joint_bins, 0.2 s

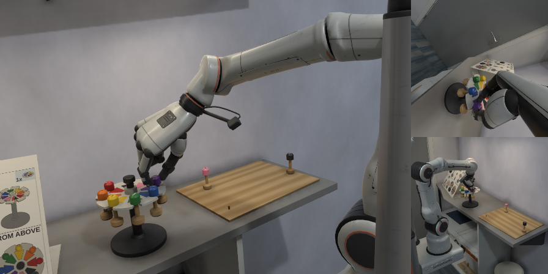R joints -17 -16 118 24 57 -118, 491 236 165, 46 0 -89, -2 100 -1, 4, tips 17 52 176, 23 91 177, 10 64 89, -15 61 79, -31 59 72. Torso joints 375. Base. Camera -257 548 469, 82 -51 -26, -55 -83 -10

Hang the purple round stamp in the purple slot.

110 117 137 104 99 193 0 128 128 128 128 128 128 128 128 128 128 128 128 128 128 128 128 128 128 128
